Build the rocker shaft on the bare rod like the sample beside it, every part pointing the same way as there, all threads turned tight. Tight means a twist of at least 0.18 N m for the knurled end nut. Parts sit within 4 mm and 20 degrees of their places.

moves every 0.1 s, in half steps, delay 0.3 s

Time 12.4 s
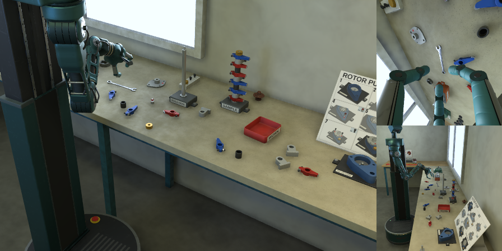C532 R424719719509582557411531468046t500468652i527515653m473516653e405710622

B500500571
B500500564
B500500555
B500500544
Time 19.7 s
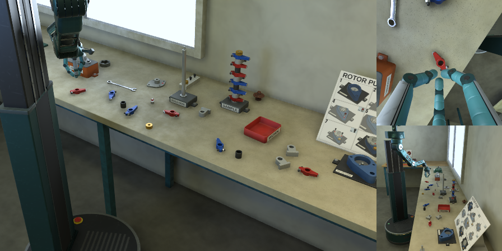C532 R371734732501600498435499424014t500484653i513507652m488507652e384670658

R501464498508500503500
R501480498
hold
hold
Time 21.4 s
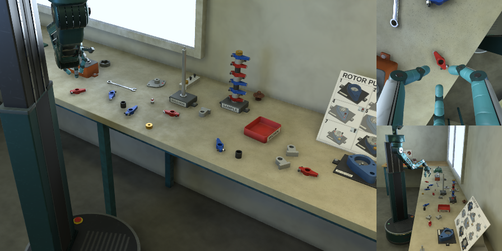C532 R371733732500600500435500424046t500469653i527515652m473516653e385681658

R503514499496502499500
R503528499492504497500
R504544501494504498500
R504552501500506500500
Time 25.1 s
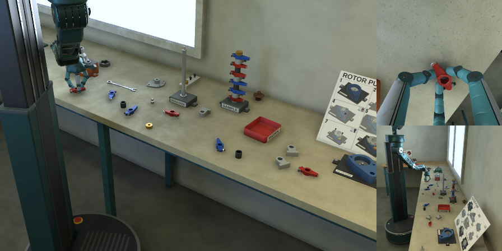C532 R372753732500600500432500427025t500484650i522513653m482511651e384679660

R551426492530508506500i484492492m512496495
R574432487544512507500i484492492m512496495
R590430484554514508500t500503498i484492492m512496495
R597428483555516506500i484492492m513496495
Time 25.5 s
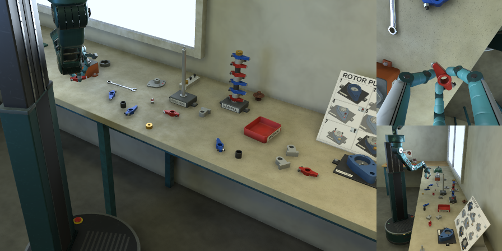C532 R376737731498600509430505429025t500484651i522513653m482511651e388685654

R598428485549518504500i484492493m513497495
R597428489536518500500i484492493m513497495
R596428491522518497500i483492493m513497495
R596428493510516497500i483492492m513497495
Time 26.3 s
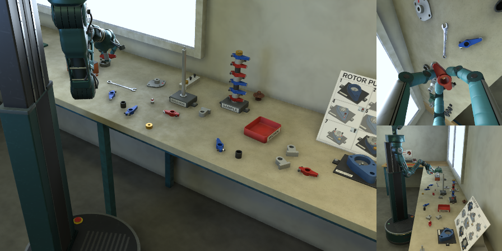C532 R415706727503582557417533456025t500484650i522513652m482511651e404700630

R607444490499520496500t501502499i483492492m513498495
R607448490498520495500i483492492m513498495
R608450488498520495500i483492492m513498495
R610450489497520497500t501502499i483492492m513498495
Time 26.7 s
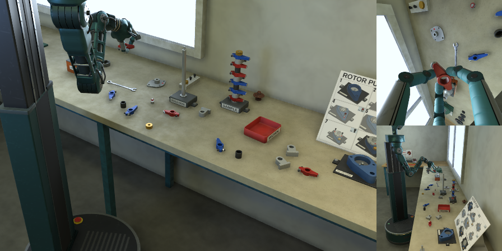C532 R437693725513582556412536468025t500484650i522513652m482511651e409697637

R608450488494520498500i483492492m513498495
R610448489489520502500i483492492m513499495
R609448491480518508500t501502500i483492492m513499495
R610456493466518518500t501502500i483492492m513499495
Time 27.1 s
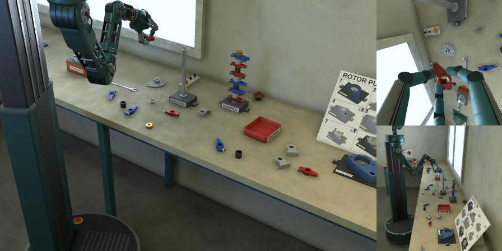C532 R461682723522583552409537480026t500484650i522513652m482511651e418692646

R609468495455518527500t501502500i482492492m513499495
R601492495454516531500t501502499i482491492m513499495
R584520495458514530500t501502499i482491491m513499495
R561532496466510524500t501502499i482491491m513499495
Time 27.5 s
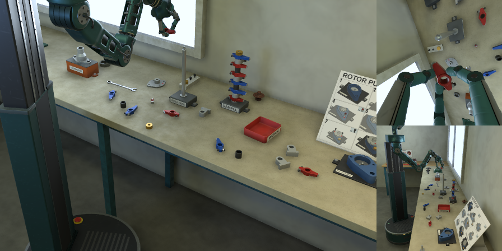C532 R484673720520593532404525486026t500483651i522513652m482511651e434678659

R539528497478506516500t501502499i482491491m513499495
R520518498489504507500t501502499i482492491m513500495
Rt501502499i482492491m513500495
Rt501502499i482492491m513500495
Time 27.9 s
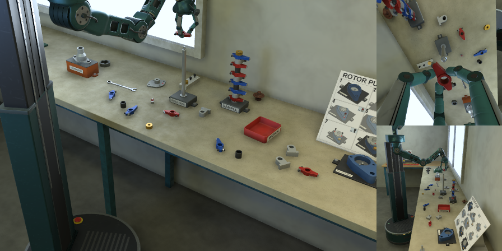C532 R500677719501600503400502491026t500483651i522513652m482511651e449656668

Rt501502499i482492491m513499495
R498502499t501502499i482492491m513499495
R500514494t501502499i482492491m513499495
R501528485500502500500t501502499i482492491m513499495
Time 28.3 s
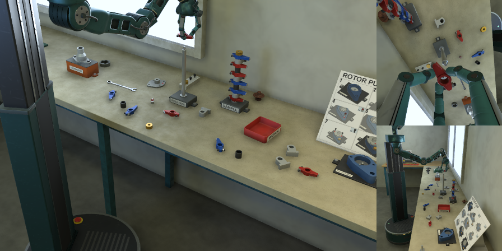C532 R501679718500600500400500493026t500483651i522512652m481511651e451652669

R503538480t501502499i482492491m513499495
R504542482t501502499i482492491m513499495
R502540488t501502499i482492491m513499495
R499536496i482492491m513499495
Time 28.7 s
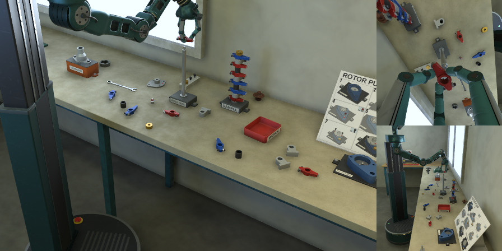C532 R501683716500600500400500493026t500483651i522512652m481511651e451655668

R500534500498502499500i482492491m513499495
R499534502i482492491m513499495
R499538502t501502500i482492492m513500496
R501540504i485493493m510498496
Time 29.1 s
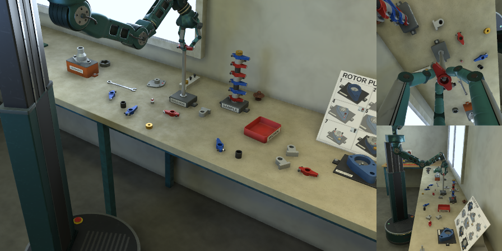C532 R502691714500600500400500494026t500483651i522512652m481511651e450661665

R501532504503498497500t500501500i493497498m505500499
R501520504509498492500t500499500i499500500m499500500
R499508504516500484500i501500500
R497500503522500478500t500500499i498499499m501500499
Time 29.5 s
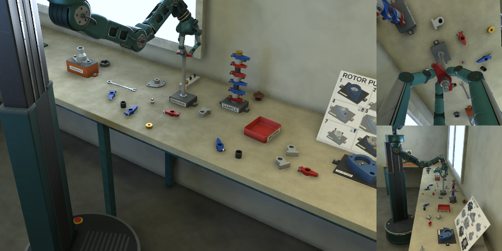C532 R502699715500600499400500494026t500484651i522513652m481511651e449663664

R496496501526500475500i498499499m500500499
R495494496526500473500t500498500i498499499m498501500
R493494496526500473500t500497500m499501500
R493496496526500473500
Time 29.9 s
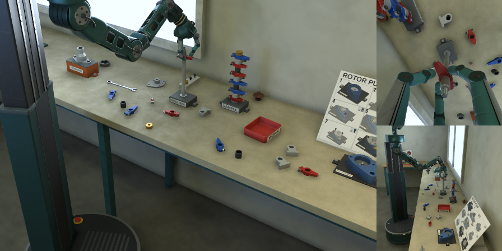C532 R502700715512599511401513494029t500483651i525515653m481511651e445671659

R493498496526500473500t500499500i497498498
R493502496526500475500
R494522498520500479500
R496548499513500486500i497498499
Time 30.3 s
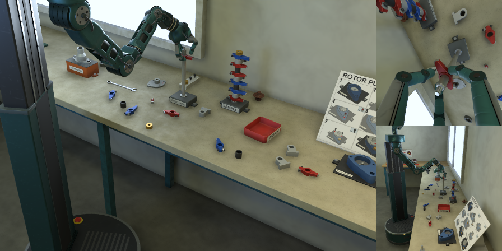C532 R501699715531591529405533499032t500480650i526515653m480511651e437684650

R497566501
R499574502503500497500
R501574503
R501576503i497498500
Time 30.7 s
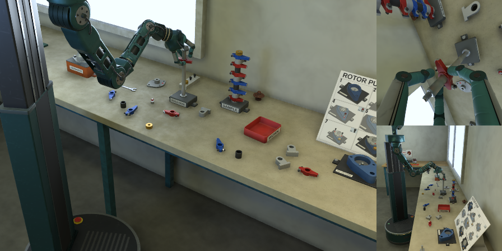C532 R500705714542581540411545503031t500480651i525514651m480511651e430692641

R499574502
R499574502i496498500
R501574504
R501574503
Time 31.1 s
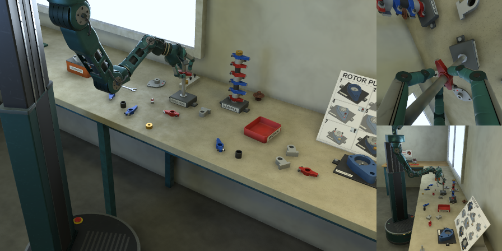C532 R501720714543581541411545504031t500480651i525514652m480511651e427695636

R499568502
R499558502
R501544504i496498499
R501528504
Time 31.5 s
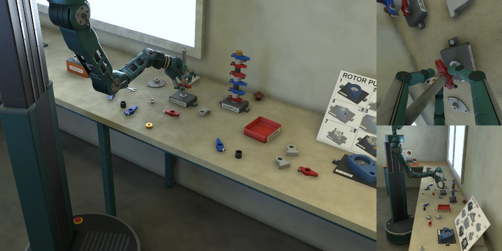C532 R500736714543581541411545503031t500480651i525514652m480511651e426696635

R501514504
hold
R501502504
Ri497498499
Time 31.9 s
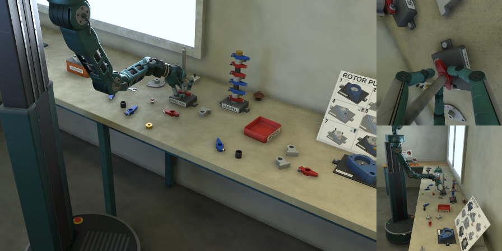C532 R500744714543581541411545503030t500480651i524514652m480511651e426696635

Rt500499500i498499499m499501500
R502500501t500489501i504503500m493504501
R502498494t500488501i506504500m492504501
R500496494t500490501i507504501
Rt500496501i507504501m496502501
R501498498500502500500i502501501
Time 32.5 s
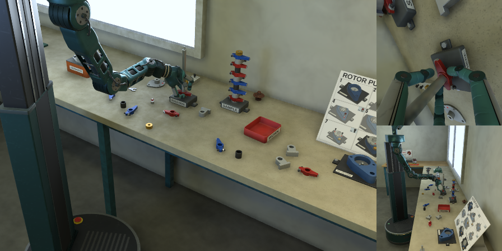C532 R500744714543581541411545503033t500478651i524514651m479512651e426696635

Ri499499501
R501498498
R494490492t500499500i498499500
R484480480
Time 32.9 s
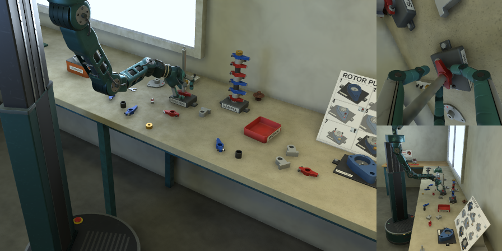C532 R500744713543581541411545504050t500468652i531518652m472516652e426696634

R469472462
R458466443t500501500i498499500m501499500
R461460434499500504500t500503499i496498499m503498499
R479454431495500509500t500501500i499500500m501500500
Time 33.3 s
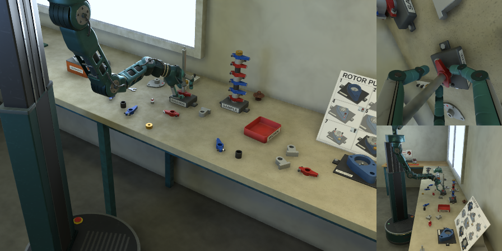C532 R499742711543581541411545504049t500467652i529517653m472516652e424697632

R527456440489504520500
R576466450481506530500
R605488458478506535500
R612516458476506534500
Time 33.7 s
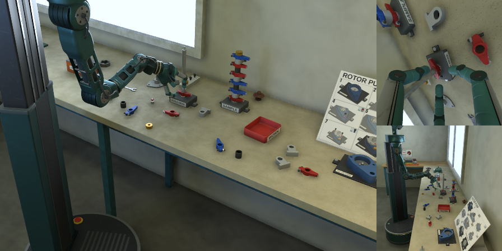C532 R492733698541582539410543504045t500469652i527515652m474515652e418702621

R596542461479506531500
R577560467483506524500
R546562478488504515500
R520554490
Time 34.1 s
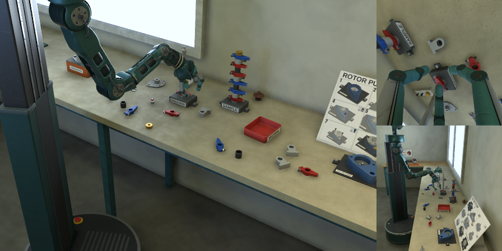C532 R510731688522594525402521503047t500468652i527516652m473516652e434696629

R504534499
R498516499
hold
R498500499
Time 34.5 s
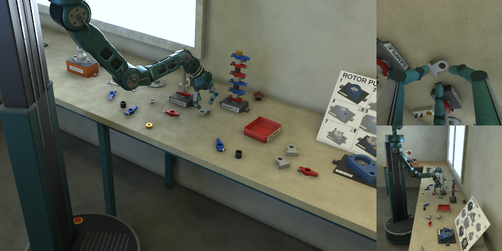C532 R521743683509598516400509504047t500468652i528516652m473516652e446689634

hold
hold
R500514500
R503528499500498500500
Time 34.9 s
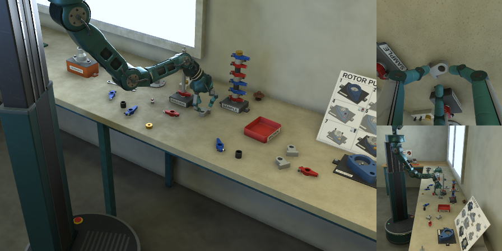C532 R521745683510598516401510504047t500468652i528516652m473516652e445689633

R503534499
R501532498500498500500t500503500i498499500m502499500
R498528499t500503499i497498499m503498499
R498524499t500506498i492495497m508495497
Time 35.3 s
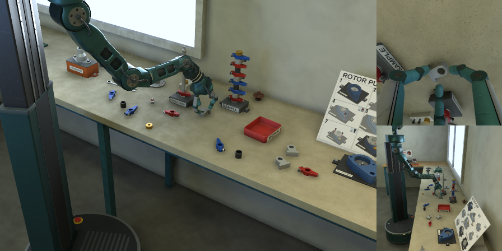C532 R521749683510598516401509504047t500468652i528516652m473516652e445689633

R499514502t500501500i499499500m501500500
Rt500503499i496498499m504498499
Rt500507498i492496497m508495497
Rt500509497i489494496m511494496
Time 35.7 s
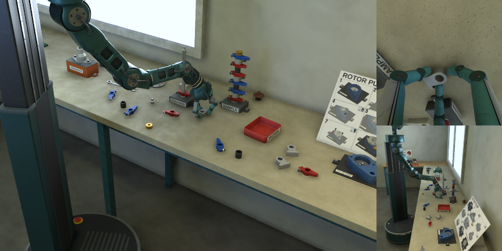C532 R521755683510598516400509503037t500473651i523513651m478513651e446689634

Rt500508497
Rt500508498i491495497m510494496
hold
Rt500505499i497498499m506496498
hold
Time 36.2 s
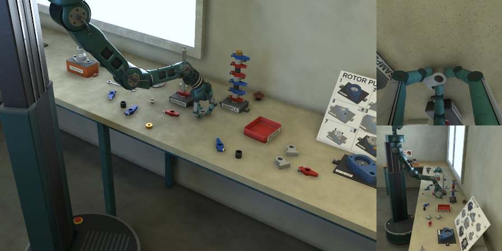C532 R521755683510598516400509503031t500475651i519511650m480512651e446688634

hold
R501478498
R501454498
R500430500501500498500
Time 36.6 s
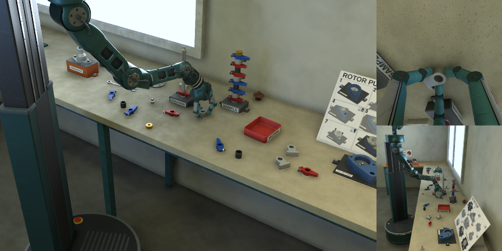C532 R521755683510598516400510503031t500475652i519511651m479512651e446688634

R494418498501500496500t500507498i495497498m507495497
R487410495507502486500t500508497i494496497m509494496
R479406493513502475500t500509496i493496496m510493495
R468400489518502466500m510493495
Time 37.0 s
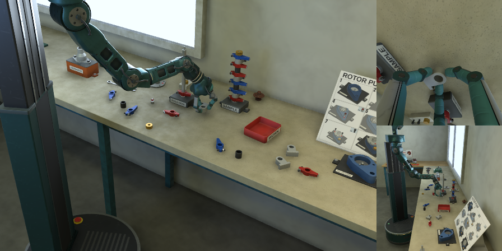C532 R521747683511598517401510503031t500475652i519511651m479512651e445689633

R462394487520502460500i493496497m510493495
R458390492521502463500m510493496
R461390503518502472500m510493496
R463390521513502486500m510493495
